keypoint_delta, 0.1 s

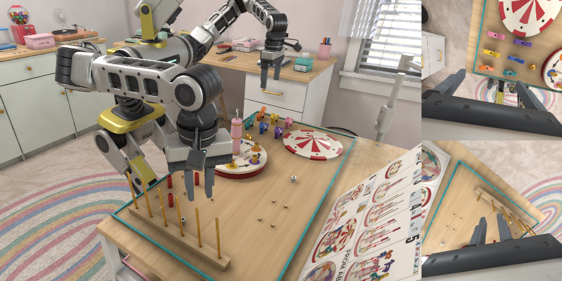R -20 352 419, 0 100 3, -97 1 -24, 24. L 231 342 1063, 0 100 0, -56 0 -83, 110. Base. Camera 527, 0 50 87, 100 0 0

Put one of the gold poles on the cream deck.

R498500493501500500501500498 L500500500 B500500500
